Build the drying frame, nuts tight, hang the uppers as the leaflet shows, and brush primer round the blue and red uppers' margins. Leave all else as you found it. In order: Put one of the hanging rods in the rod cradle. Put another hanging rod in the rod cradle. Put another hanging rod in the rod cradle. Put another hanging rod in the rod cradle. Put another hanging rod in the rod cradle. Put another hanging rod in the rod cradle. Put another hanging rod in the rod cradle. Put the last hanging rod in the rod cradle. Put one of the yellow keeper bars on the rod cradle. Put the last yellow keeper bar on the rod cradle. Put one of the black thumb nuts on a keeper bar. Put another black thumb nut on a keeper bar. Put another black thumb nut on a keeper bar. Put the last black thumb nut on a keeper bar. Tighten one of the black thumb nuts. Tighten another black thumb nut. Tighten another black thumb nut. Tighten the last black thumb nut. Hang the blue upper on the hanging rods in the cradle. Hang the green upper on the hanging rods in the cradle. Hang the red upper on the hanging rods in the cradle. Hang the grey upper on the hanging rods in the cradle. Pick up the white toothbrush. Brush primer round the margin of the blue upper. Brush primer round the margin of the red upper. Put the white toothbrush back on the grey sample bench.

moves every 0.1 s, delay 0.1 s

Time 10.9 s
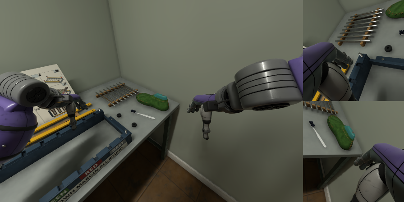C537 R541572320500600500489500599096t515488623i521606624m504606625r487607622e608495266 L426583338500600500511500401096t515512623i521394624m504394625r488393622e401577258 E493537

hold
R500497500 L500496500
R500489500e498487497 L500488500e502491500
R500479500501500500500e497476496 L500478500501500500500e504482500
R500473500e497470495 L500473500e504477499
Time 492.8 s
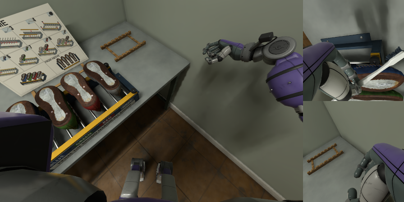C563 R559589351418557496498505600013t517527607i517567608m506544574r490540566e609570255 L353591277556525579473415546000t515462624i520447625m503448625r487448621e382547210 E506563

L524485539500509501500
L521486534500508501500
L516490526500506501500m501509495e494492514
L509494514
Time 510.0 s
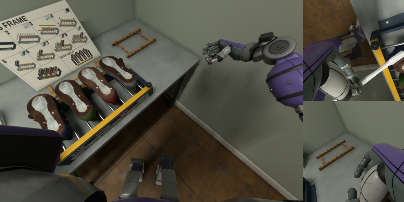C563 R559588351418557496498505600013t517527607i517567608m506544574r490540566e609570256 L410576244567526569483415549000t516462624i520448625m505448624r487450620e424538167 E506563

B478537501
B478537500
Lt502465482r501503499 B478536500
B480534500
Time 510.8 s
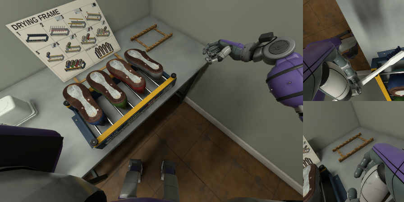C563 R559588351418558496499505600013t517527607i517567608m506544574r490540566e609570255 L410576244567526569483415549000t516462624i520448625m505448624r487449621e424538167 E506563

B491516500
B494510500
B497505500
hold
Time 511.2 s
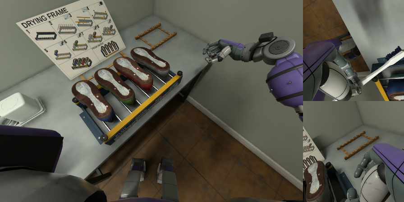C563 R559588351418558496499505600013t517527607i517567608m506544574r490540566e610570256 L411576244567526569483415549000t516462624i520448625m505448624r487449621e424538167 E506563

hold
hold
hold
L498501501
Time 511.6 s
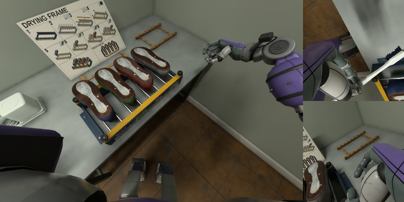C563 R559589351418557496498505600013t517527607i517567608m506544574r490540566e609570255 L410575244567526569483415549000t516462624i520448625m505448624r487449621e424538166 E506563

L489505507500498500500e490509506
L478510514500497500500e482522512
L468515520500496499500e475525517
L463517523500494499500
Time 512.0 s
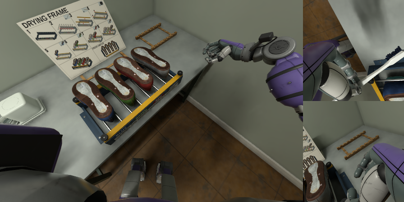C563 R558589351418557496498505600013t517527607i517567608m506544574r490540566e609570256 L405578247566526571482415549000t516462624i520448625m505448624r487449621e419543169 E506563

L462518524500494500500
L462518524500494500500
L462518524500494500500
L461518525500494500500
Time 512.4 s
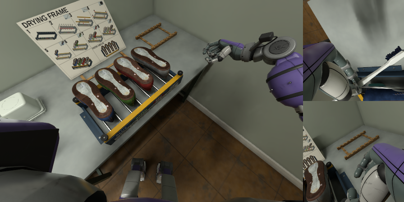C563 R559588351418557496498505600013t517527607i517567608m506544574r490540566e609569255 L389585257560525576477415547000t516462624i520448625m505448624r487449621e407548178 E506563

L461518525500494500500
L460519525500493500500
L462518524500493500500
L461518525500494500500e477502533
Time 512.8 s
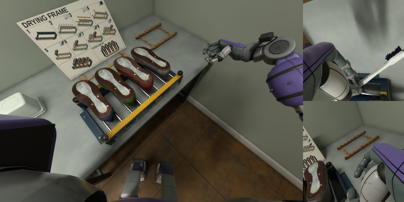C563 R559588351418557496498505600013t517527607i517567608m506544574r490540566e609569255 L372593268554524581472415544000t516462624i520448625m505448624r487449621e395552191 E506563

L461519525500494500500e477500536
L462518523500494500500
L467515521500494500500
L475511516499495501500
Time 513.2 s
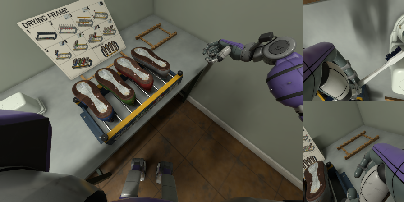C563 R559589351418557496498505600013t517527607i517567608m506544574r490540566e609570255 L355601278547523585467415541000t516462624i520448625m505448624r487449621e386553207 E506563

L486507509
L495502503
hold
hold
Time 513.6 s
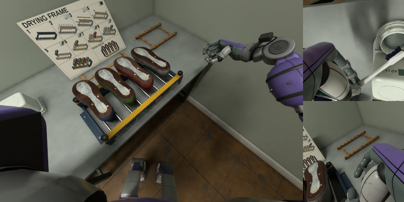C563 R559589351418557496498505600013t517527607i517567608m506544574r490540566e609570255 L348604283544524587466415541000t516462624i520448625m505448624r487449621e382553215 E506563

hold
hold
hold
L501501500
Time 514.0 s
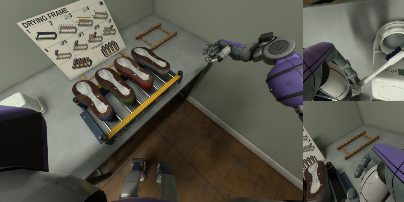C563 R559589351418557496498505600013t517527607i517567608m506544574r490540566e609570255 L348604283543525587466415541000t516462624i520448625m505448624r487449621e382553215 E506563

hold
hold
hold
L499512500501501499500
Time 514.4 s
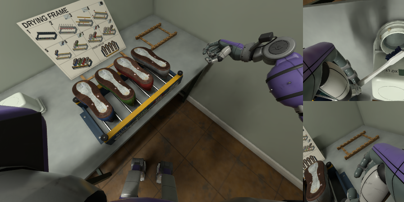C563 R559589351418557496498505600013t517527607i517567608m506544574r490540566e609570255 L348604283543525587466415541000t516462624i520448625m505448624r487449621e383553215 E506563

L497523501
L496526502501501499500
L497522501501501500500
L498515501
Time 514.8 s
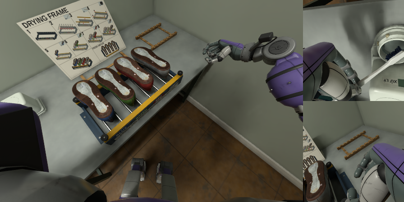C563 R559589351418557496498505600013t517527607i517567608m506544574r490540566e609570255 L347612283545523586466415540000t516462624i520448625m505448624r487449621e382556220 E506563

L499508500
hold
L500499500
L501491500
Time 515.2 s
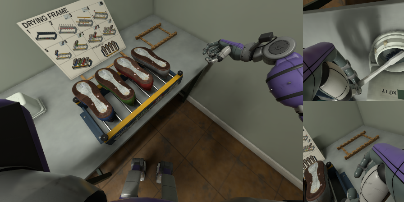C563 R559589351418557496498505600013t517527607i517567608m506544574r490540566e609570255 L347616284545522586466415540000t516462624i520448625m505448624r487449621e382558223 E506563

L502482499
L503474498
L503472499
L502482499
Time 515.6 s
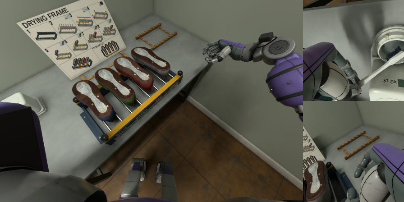C563 R559589351418557496498505600013t517527607i517567608m506544574r490540566e609570255 L348609283545523586466415540000t516462624i520448625m505448624r487449621e382556218 E506563

L501493500
hold
hold
hold
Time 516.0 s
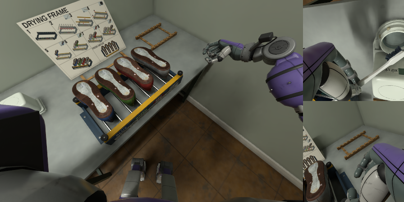C563 R559589351418557496498505600013t517527607i517567608m506544574r490540566e609570255 L348604283545523586466415540000t516462624i520448625m505448624r487449621e382554216 E506563

L495491489
L490483476
L489483462
L491490455
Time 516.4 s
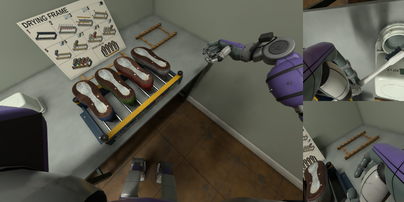C563 R559589351418557496498505600013t517527607i517567608m506544574r490540566e609570255 L346601278545523586466415540000t516462624i520448625m505448624r487449621e382552214 E506563

L494496457
L496499464
L498500480
Lt501465481m499508496r501504498
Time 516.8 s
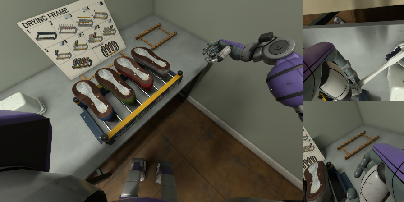C563 R559589351418557496498505600013t517527607i517567608m506544574r490540566e609570256 L343598261545522586466415540000t516462624i520448625m505448624r487449621e384550208 E506563

hold
hold
Lm501505497
hold
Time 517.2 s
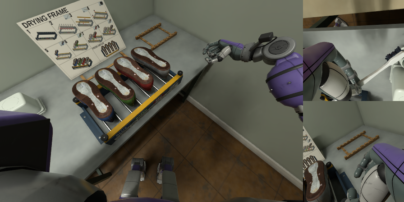C563 R559589351418557496498505600013t517527607i517567608m506544574r490540566e609570255 L343598259545522586466415540000t515462624i520448625m503448624r488449621e384550208 E506563

B502497500
B505492500
Lt502465481i499522488m500507497 B508487500
B511482500
